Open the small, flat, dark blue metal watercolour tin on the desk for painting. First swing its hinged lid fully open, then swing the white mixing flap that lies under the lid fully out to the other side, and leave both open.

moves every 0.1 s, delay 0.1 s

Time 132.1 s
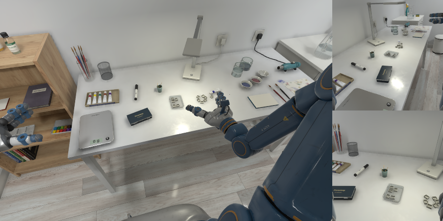C549 R538620364455507589589503545115t500428616i515570617m485570617e579543301 L390607329577507564564502423115t500572616i515429617m485429617e387551252

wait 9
R500500501500499500500 Li500501500m500501500
R498502505498496501500t500505500i500494500m500494500 L503503503500500501500t500495500i500506500m500506500
R495504511496492502500t500511500i500488500m500488500 L507506507499501502500t500488500i500512500m500512500
R490506518494491504500t500511500i500489500m500489500 L511509511499502503500t500488500i500511500m500511500
R486509523491492505500t500510499i500490499m500490499 L514512515499502504500t500490499i500511499m500511499
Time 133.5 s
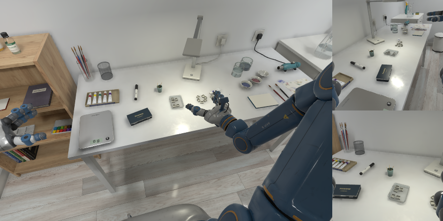C549 R537622368448509585585507552104t500435617i515562618m485562618e579543301 L392609331577509563563502422104t500565617i515438618m485438618e387551253

R479512527488495505500t500510499i500490499m500490499 L517517519498502505500t500495500i500499500m500499500
R473513529486497505500t500511500i500489500m500489500 L520519522498502506500t500495501i500504501m500504501
R466515528484498505500t500511499i500488498m500488498 L522521524498503507500t500499500i500502500m500502500
R462516526483500505500t500512497i500488496m500488496 L523523525498503508500t500497499
R460517521482502504500t500512494i500488493m500488493 L524524526497503508500i500503499m500503499
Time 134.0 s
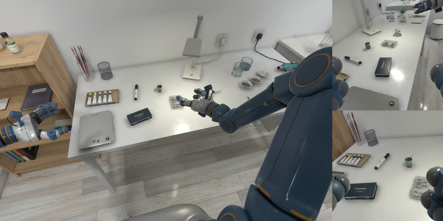C549 R522629383440524576579529553074t500450616i515547617m485547617e574547309 L403619343579519559559506419090t500557617i515444618m485444618e388555261

R460517516482502503500t500513492i500488493m500488493 L524524526497503507500t500497500i500502500m500502500
R461517511482504503500t500511494i500488495m500488495 L524524525498503507500t500488500i500510500m500510500
R462518508482505503500t500505499i500499500m500499500 L524524525498503508500t500499500i500501500m500501500
R464518503482506503500t500503499i500497499m500497499 L524524525497503508500
R468518498482508503500t500503499i500497499m500497499 L524524525497503507500t500505500
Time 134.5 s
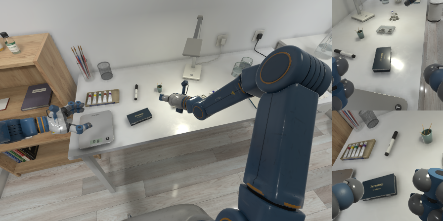C549 R501639390442544568579550534046t500465609i515534610m485534610e562551318 L416633357579533552552510415078t500550616i515450618m485450618e392561274

R473518488482510502500t500505497i500499499m500499499 L523525525498503507500
R477519481482511502500t500511495i500494497m500494497e466493502 L523525525498503508500
R479520482482512503500t500501500i500499500m500499500e461493501 L523525525498503508500
R479520489482513503500t500504499i500495499m500495499e453496500 L523526525498503508500
R475521499482515503500t500498502i500499501m500499501e445500499 L523527524497503508500
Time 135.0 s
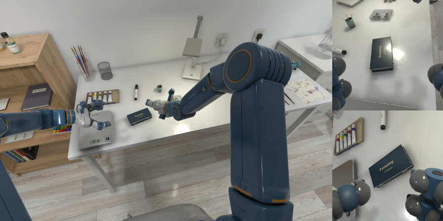C549 R487650384452564560579561499036t500472606i515530609m485530609e544550321 L429647371576546546545513412084t500554616i515448618m485448618e399570288

R472521507482517503500t500502500i500498500m500498500e444506499 L522527524497502507500
R472521509483518504500t500498502i500500501m500500501e450513500 L521527523498502507500
R474521509484518504500t500498501e459517501 L521527522498503507500
R478521507485518504500e467519502 L518526518498503507500
R482519506487518504500 L515523515499502506500
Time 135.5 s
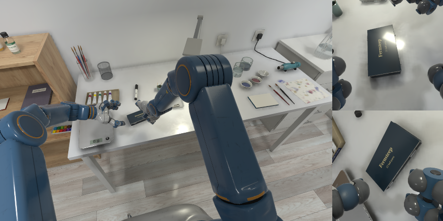C549 R472662387464579550567559455035t500471608i515529609m485529609e518555321 L441662384572558538538514408084t500554616i515448618m485448618e411582301

R486517504490518504500 L511520511499501505500
R490515503492518504500 L508517508499501504500
R494512501494517504500 L505514505499501503500
R498509500496514503500 L502511502
R499504500498509501500 L501505500500500501500
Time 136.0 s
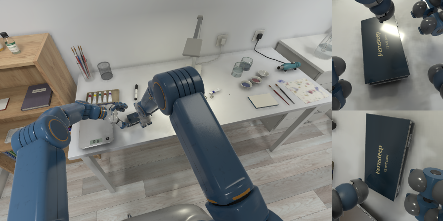C549 R466671389474585546543553427036t500470608i515529610m485529610e505564321 L445672389568564535534515407084t500554616i515448618m485448618e420593307

hold
hold
hold
R501501499 L503504503t500498500i500502500m500502500
R501502497 L507508506t500499500i500501500m500501500
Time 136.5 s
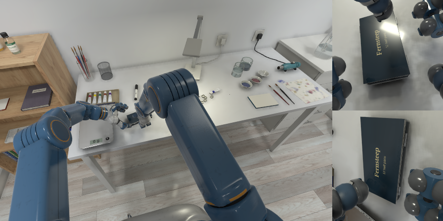C549 R466671389476585547539553424036t500470608i515529610m485529610e502565320 L445673389568564535534515407084t500554616i515448618m485448618e420594307

R502503496500501500500 L509512507t500496500i500503500m500503500
R502503496500502500500 L509513508t500496500i500504500m500504500
R502503495501502500500 L507514506t500491500i500509500m500509500
R503504495501502500500 L505513504t500489500i500512500m500512500
R503504495500502500500 L502510502t500488500i500512500m500512500
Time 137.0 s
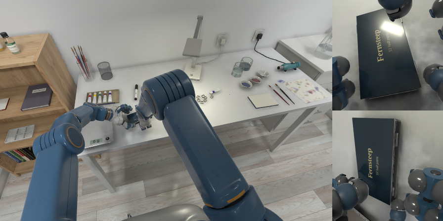C549 R467673387477585548537553424036t500470608i515529610m485529610e500565319 L450680393568564535534515407072t500548616i515454618m485453618e425604309

R503504496500502500500 L501506501t500497500i500502500m500502500
R502505496500502500500 L500503500t500497499i500501499m500502499
R502506496500502500500 Lt500494498i500503499m500506499
R502505496500502500500 Lt500492498i500505499m500508499
R501505496500502500500 L500501499
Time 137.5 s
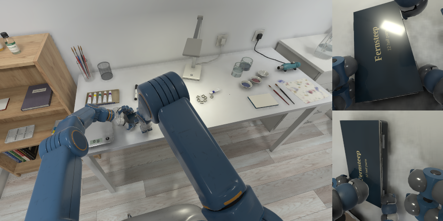C549 R468676385479585549534553422036t500470608i515529610m485529610e497566318 L450682394568564535534515407060t500542616i515461617m485457617e426608309

R501505497500502500500 L501501496500501500500t500490498i500506499m499511498
R502505498500502500500e490504495 L503501493500503500500
R501504498e491504495 L506501488500506500500t500491499m499513498
R500503498500501500500 L509500484500508500500t500493499m500514498
R501503499 L508501485499507500500
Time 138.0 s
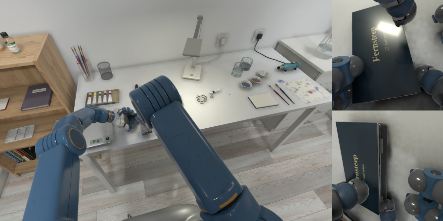C549 R469678384480585549531553421036t500470608i515529610m485529610e493568316 L452682390570564532528516405055t500539615i515467616m484455617e425606309

R500502500500501500500 L507501489499505500500
R499501502 L504501493
R498499503
R499499504
R499499504
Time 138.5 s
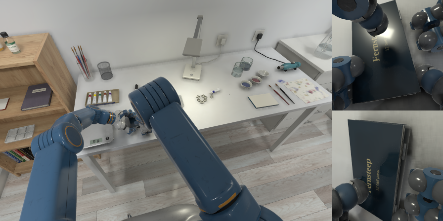C549 R468679385481585550530553421036t500470608i515529610m485529610e492569316 L454682387571564527523516404055t500539615i515467616m485456617e424603309

R499500504
R498499503
R499498502
R499496502
R500495501
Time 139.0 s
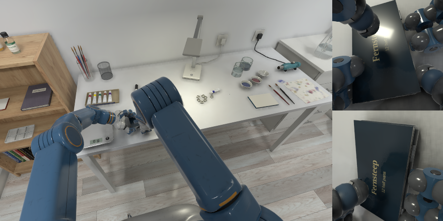C549 R468679387481585550530553421036t500470608i515529610m485529610e493570317 L454682387571564527523515404055t500539615i515467616m485456617e424603309

R500495501
R499495500
R499495501
R500494501
R500493501
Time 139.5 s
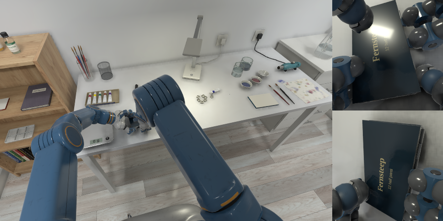C549 R468676387481585550530553421036t500470608i515529610m485529610e494568317 L454682387571564527523515404055t500539615i515467616m485456617e424603309

hold
hold
hold
R501501496 L501501498
R502503492 L502501497
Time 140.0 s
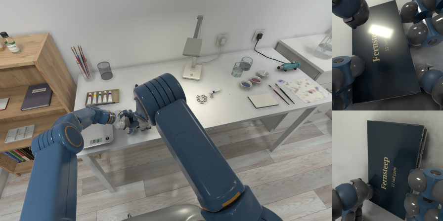C549 R468675387481585550530553421036t500470608i515529610m485529610e495567317 L454682386571564527523515404055t500539615i515467616m485456617e424603309

R502506492 L502501496
R502508494 L502501496
R502508498 L501501497
R500506500
R499504502
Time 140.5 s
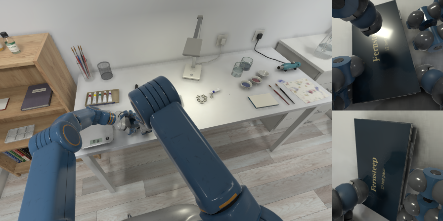C549 R468678385481585550530553421036t500470608i515529610m485529610e492568316 L454682385571564527523515404055t500539615i515467616m485456617e424601309

R498501504
R498499504
R499499504
R500498503e498501499
R499496502
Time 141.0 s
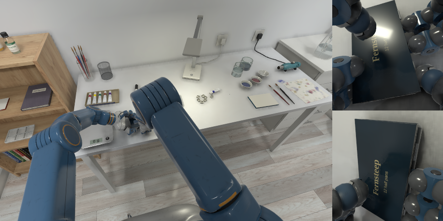C549 R468679386481585549530553421037t500470608i515529610m485529610e493570317 L454682385571564527523516404055t500539615i515467616m485456617e424601309

R499495502
R499495502
R500495501i500498499m500498499
R499493501
R499492501
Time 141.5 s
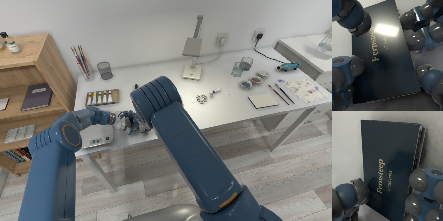C549 R468677387481585550530553421037t500470608i515530610m485530610e493569316 L454682385571564528523516404055t500539615i515467616m484456617e424601309

R499493502i500498499m500498499
hold
Rm500498499
hold
Ri500498500
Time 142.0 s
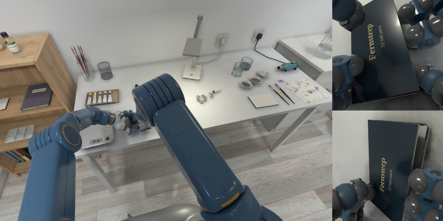C549 R467675387481585550530553421036t500470608i515529609m485529609e494567317 L454682386571564528523516404056t500539615i516467616m484456617e424601309

R500499500 Lt500495499m501511499
Rm500498500 Lt500498500m500504500
Lt500501500i500499500m500499500
R499499501 Lt500501500m500499500
R499498501 Lt500502500i500498500m500499500
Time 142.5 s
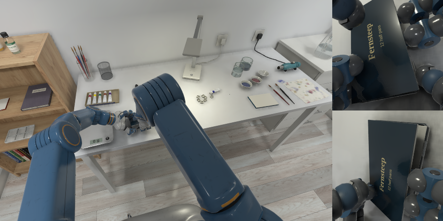C549 R467674387481585550530553421036t500470608i515528609m485528609e494567317 L454682386571564528523516404058t500540616i517466616m484454617e424601309

R499497501 Lt500503500i499497500m500498500
R499495502m500499500 L500501500t500507500i499492501m500495500
R499493503 L500501501t500515500i498481501m500488500
R499493503i500501500 L500501502500501500500t500517500i498478501
R499492503 Lt500516499i499487500m501495500
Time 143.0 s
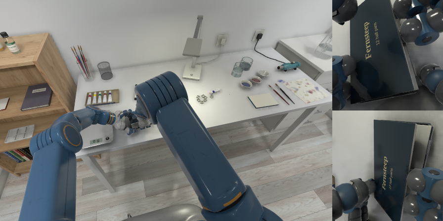C549 R467672388481585550530553421035t500470608i515527609m485527609e496566317 L454682386572564527523515404074t500547616i516455617m484446618e424602309

R498492504m500501500 L499502500t500513499i500496500m501501500
R498492506 L495500498m500504500
R497492508 L490496496t500506499i500501500m500504500
R496492509 L485491494t500502499
R496493509 L483486493t500496501
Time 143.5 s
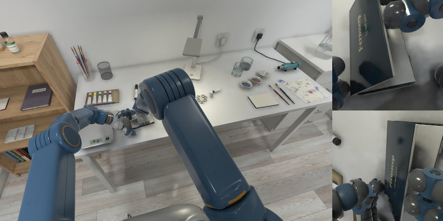C549 R466668392481585550530553421036t500470608i515528609m485528609e500564318 L451681385572564527522515404093t500562615i515447617m485446617e423602308

R496494510 L482485492t500493501
R496495511 L481486493t500493501
R496496511 L483489494
R496496511 L487491495
R496498512 L492494496500500501500
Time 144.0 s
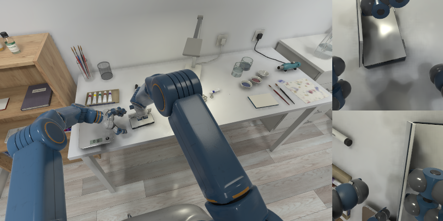C549 R463665398481585550530553421036t500470608i515528609m485528609e505567322 L442674382572564527522515404085t500555616i515447617m485447617e417594306

R495499512 L495496497501499502500
R495501512 L496497500501499503500
R495502512 L496497503501499503500
R495502512 L497498505502499502500
R496503511 L497499506502499502500
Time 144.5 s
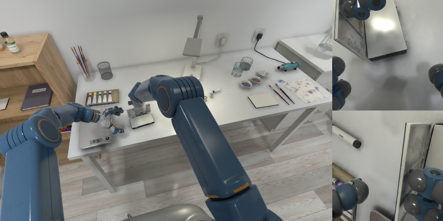C549 R461665405481585549530553421036t500470608i515528609m485528609e507573326 L439672382569567529523518404085t500554616i515447617m485447617e415590305

R496503509 L497499506501499503500
R498504508500501500500 L499499506501499503500
R502502507497508501500 L499499505501499502500
R505501504493516503500 L499499505502499502500
R509501498490523505500 L499499506502499503500
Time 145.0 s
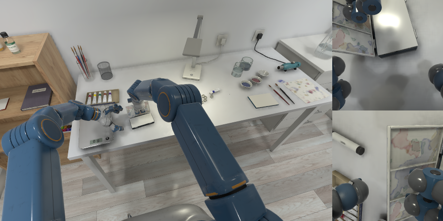C549 R460667409484586548523551417036t500470608i515528609m485528609e507581328 L437672385565569532524521405085t500554616i515447617m485447617e416591305

R512504491488526506500e503505502 L501500507501499503500
R513504488488527505500e505505503 L501500506501499503500
R512505488488528505500e506506502 L501501506502499503500
R510505487488528505500e505508503 L501501506
R510506487487527505500e507510503 L502501505501500502500
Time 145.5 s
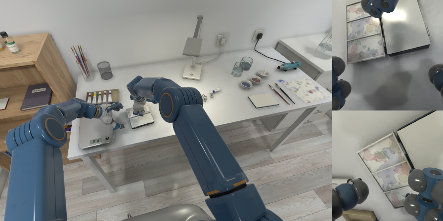C549 R466669404495594533473531409036t500470608i515528609m485528609e509584329 L438672389561571535524525406085t500554616i515447617m485447617e419590306

R510507487487527506500e507511504 L503501505501499503500
R510507487488528506500e507510504 L503501505502499503500
R509508487488527505500e508513504 L503502505502499502500
R509508488488526505500e511515505 L503501505501499502500
R508508490489524505500e510516505 L504502504501499503500
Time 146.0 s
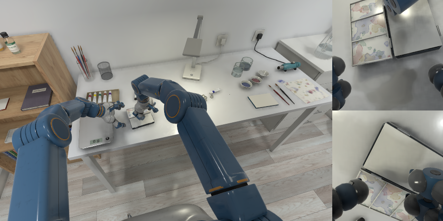C549 R471674398497599512428506431036t500470608i515528609m485528609e513590331 L439673392557573538524529407085t500554616i515447617m485447617e421592307

R507508492490521504500e508515502 L503502503
R504508493492517503500e505514502 L502500503501499502500
R503507496494514503500 L502501502
R502507497495511502500 L503501501
R501504499497508502500 L501500501501500501500
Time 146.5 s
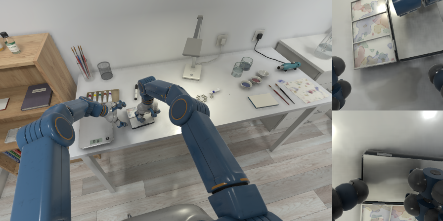C549 R474678394491600498409491459036t500470608i515528609m485528609e516598333 L441674393554574539525531408085t500554616i515447617m485447617e423591308

hold
hold
R500499500500500500500
hold
hold
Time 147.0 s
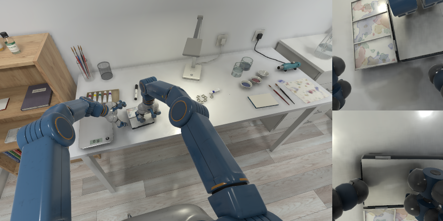C549 R474679394490599497407489465036t500470608i515528609m485528609e516600332 L441674394554574540524532408085t500554616i515447617m485447617e423591308

R500501500 L501502500
R500503501 L503505501500499500500
R500504501 L504508501
R500504500 L504509501
R500503500 L504507501
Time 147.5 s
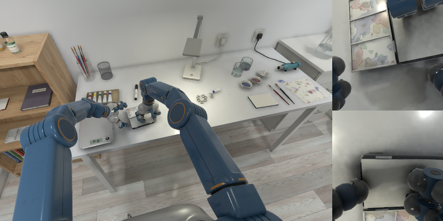C549 R474680395490599496407489464036t500470608i515528609m485528609e515602332 L442677394553574540525531408085t500554616i515447617m485447617e424593309

R500503500 L504504501
R498502499 L504502501
R498501498499500500500
R499499498498500504500 L501500500
R500497499497500509500
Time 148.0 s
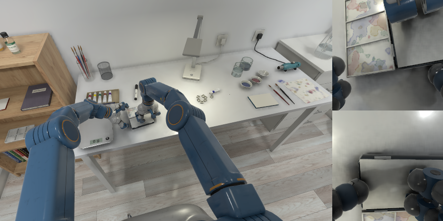C549 R473681395490599496407489464036t500470608i515528609m485528609e514604332 L443679395553574540525531408085t500554616i515447617m485447617e425596309

R502496500498500513500
R502495499500499515500e539490507
R503495498503499516500e546489507
R503494498506499517500e550493505
R503493498509498517500t500501500
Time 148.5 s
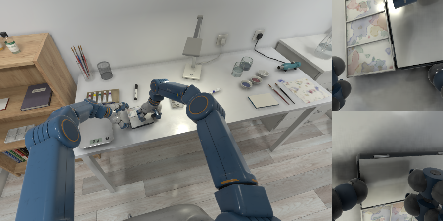C549 R475678394465594497414466463037t500469608i515528609m485528609e530600335 L443679395553575540525531408085t500554616i515447617m485447617e425595309

R503494497510498514500
R502496497506499508500
Rt500502500
R500499500500500501500
hold
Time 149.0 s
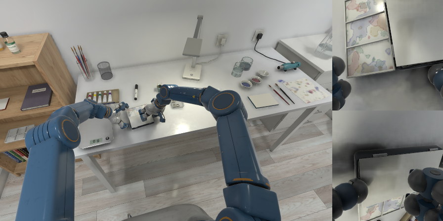C549 R476676393450586505421457457037t500469609i515528609m485528609e547597335 L443679395553575540525531408085t500554616i515447617m485447617e425595309

Rt500502499 Lt500499501
R500500499501500501500
R500499497505499505500 L498499500501499498500
R501497496509498509500 L496499501502498497500
R502497495512499508500 L492497502503495492500t500499500
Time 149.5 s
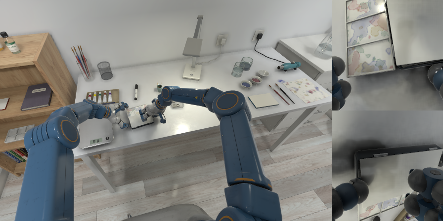C549 R476676393445583509424455454036t500470608i515528609m485528609e550597335 L443678395554573541526532409085t500554616i515447617m485447617e424596309

R501497495513500506500 L489494503505493488500
R500497495512500505500 L488493504507491485500
R500497496511500505500t500501499 L491493506507490483500
R501499496510500504500 L496495507507491484500t500500499
R501499496509500504500 L499497507507493485500
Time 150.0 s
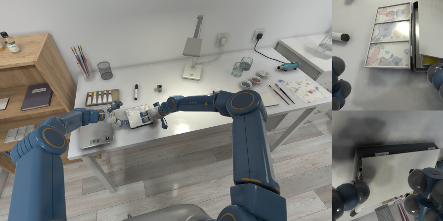C549 R476675390437573526429458444035t500471608i515528609m485528609e560595333 L438676397563553556547531417084t500553616i515447617m485447617e415601305

R500499497508500503500t500499500 L501499506506494488500t500501500
R500499498506500502500 L503499506505495491500
R501499499504500501500 L505498504503497495500
R503499500t500499501 L506497500
R506500501 L504493498
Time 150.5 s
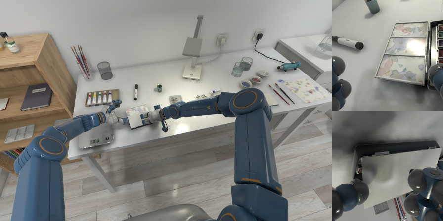C549 R477675389434567534430462439035t500470607i515528609m485528609e561592332 L439675400565538566559529425085t500554616i515447617m485447617e412610302

R510500503 L502492496
R514497504 L502491495
R517492504 L503490494
R521487501 L503490492
R524482499t500498500i500503500m500503500 L503490491e493486498
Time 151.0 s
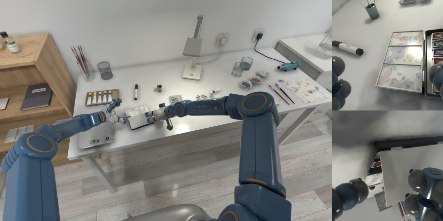C549 R484672391434567534430462439036t500470608i515528609m485528609e567594330 L441670398565538566559529425085t500554616i515447617m485447617e408604301

R524478496t500492501i500509502m500509502 L503491489
R522477493t500487505i500514506m500514506 L505492488
R520476491t500483507i500515507m500515507 L504494488
R518476491t500482506i500516505m500516505 L505494488
R516478491t500480503i500519503m500519503 L505496487
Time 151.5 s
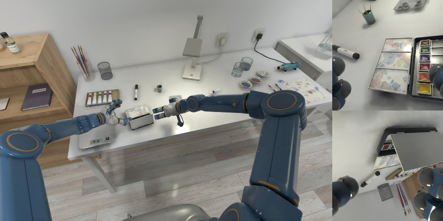C549 R496661388434567535430462439063t500456614i515542615m485542615e580587324 L443667392565538566559529425085t500554616i515447617m485447617e403597298

R513480491t500481502i500521502m500521502 L505497487
R510483492t500481501i500522501m500522501 L504500487
R508486493t500486500 L505501488
R506490495 L504501489
R503492496 L504501490
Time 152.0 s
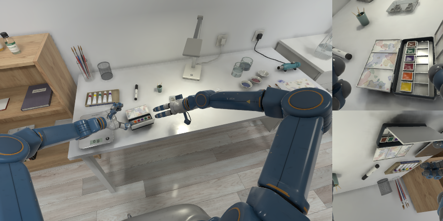C549 R502652384434567535430462439115t500430616i515570618m485570618e587579318 L446667385565538566559529425085t500554616i515447617m485447617e398595293

R502496498 L502501494
hold
hold
hold
R500499499 L495495498499500502500t500503500i500497500m500497500
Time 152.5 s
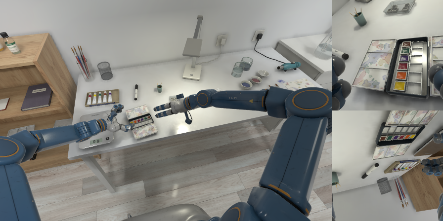C549 R503650383434567534430462439115t500428616i515571618m485571618e588578316 L446667383565538566559529425085t500554616i515447617m485447617e396595292

L490489495498500504500t500509500i500491500m500491500
L484481493497500507500t500514500i500486500m500486500
L479476491496500510500t500515500i500485500m500485500
L477474491496500511500
L477475491496501511500
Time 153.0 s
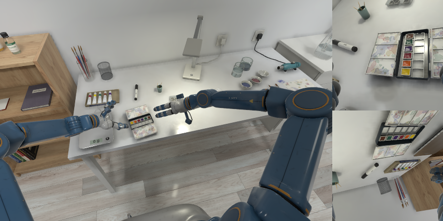C549 R503650383434567534430462439115t500428616i515571618m485571618e588578316 L438658380560549564555532423114t500569616i515432618m485432618e396582289

L479476492496501510500
L482478493497500508500
L486484494497500506500
L490490496498500504500
L496495499499500502500
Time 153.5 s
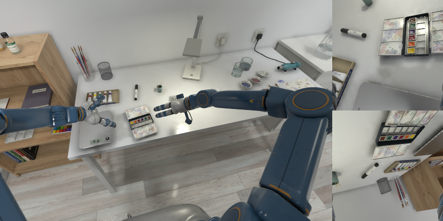C549 R503650383434567534430462439115t500428616i515571618m485571618e588578317 L429647377552561560550536421115t500572616i515429617m485429618e400564286

hold
L500499500
hold
hold
hold
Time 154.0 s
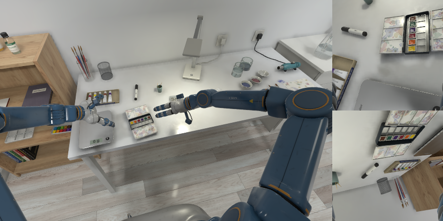C549 R503650383434567534430462439115t500428616i515571618m485571618e588578316 L428647376551562560550536421115t500572616i515429617m485429618e401562286

hold
hold
hold
hold
hold
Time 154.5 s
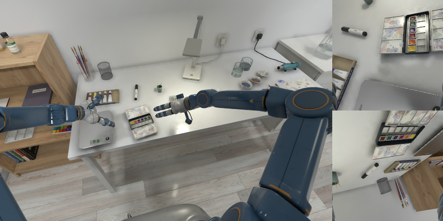C549 R503650383434567534430462439115t500428616i515571618m485571618e588578316 L428647376551562560550536421115t500572616i515429617m485429618e401562286

done
